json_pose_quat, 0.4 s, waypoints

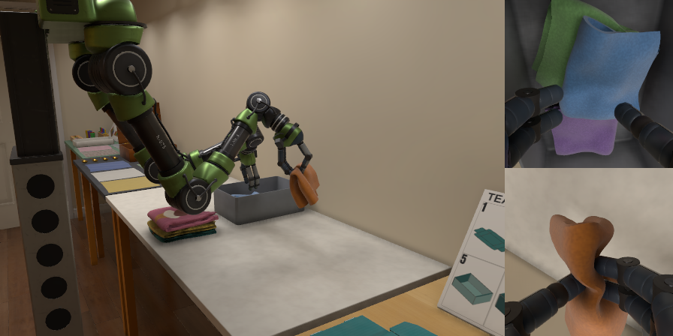R 594 -214 252, 23 -10 -97, -61 76 -23, 5, tips 0 -10 141, 12 12 145, -12 13 145. L 612 155 135, 17 15 -97, 5 99 16, 44, tips 0 31 146, 12 -30 147, -12 -30 147. Base. Camera -112 -1278 538, 45 87 -21, 89 -46 -3
{"right": {"position": [0.594, -0.214, 0.252], "rotation": [0.091, -0.338, 0.932, -0.089], "gripper": 0.005, "thumb": [0.000, -0.010, 0.141], "index": [0.012, 0.012, 0.145], "middle": [-0.012, 0.013, 0.145]}, "left": {"position": [0.612, 0.155, 0.135], "rotation": [0.081, 0.033, 0.993, 0.079], "gripper": 0.044, "thumb": [0.000, 0.031, 0.146], "index": [0.012, -0.030, 0.147], "middle": [-0.012, -0.030, 0.147]}, "base": [0.000, 0.000, 0.000]}

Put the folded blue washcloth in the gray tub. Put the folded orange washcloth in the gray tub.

{"right": {"rotation": [0.091, -0.337, 0.933, -0.090], "gripper": 0.000, "thumb": [0.000, 0.012, 0.129], "index": [0.012, -0.007, 0.135], "middle": [-0.012, -0.009, 0.135]}, "left": {"position": [0.601, 0.183, 0.173], "rotation": [0.072, 0.158, 0.982, 0.069], "gripper": 0.055, "thumb": [0.000, 0.036, 0.146], "index": [0.012, -0.035, 0.147], "middle": [-0.012, -0.035, 0.147]}}
